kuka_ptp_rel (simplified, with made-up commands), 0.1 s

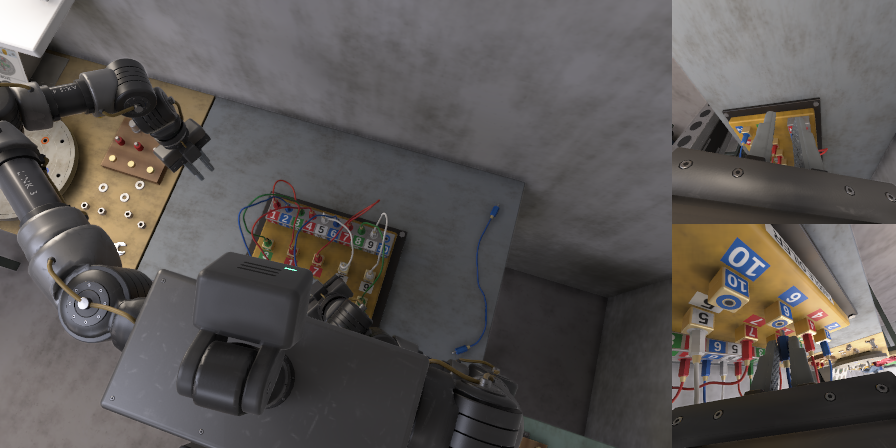R joints 9 19 -84 123 19 -65 8, 249 68 99, 34 59 -73, -86 50 0, 13. L joints 99 61 -124 109 -58 13 21, 414 380 197, -13 -28 -95, 91 -42 0, 21. Torso joints 894. Base. Camera 83 -101 1238, 27 13 -95, 31 -95 -4

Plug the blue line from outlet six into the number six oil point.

R: PTP_REL {A1 0.02, A2 0.09, A3 0.09, A4 -0.34, A5 -0.50, A6 0.39, A7 0.49}
R: GRIP(0.2)
